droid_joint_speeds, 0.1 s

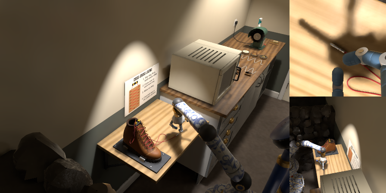R joints -6 41 -51 71 19 77 -112, 537 -253 866, -7 -20 -98, 30 93 -21, 71, tips 0 -97 135, 15 8 132, -15 9 132. Torso joints 327. Base. Camera 128 1117 2038, 38 -75 -54, -88 -48 5

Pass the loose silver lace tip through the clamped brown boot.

[-0.01, 0.06, 0.07, 0.24, 0.03, -0.29, 0.00, 0.47, 0.000, -0.024, -0.015, 0.000, 0.000, 0.000, 0.000, 0.000, 0.000, 0.000, 0.000, 0.000, 0.00]
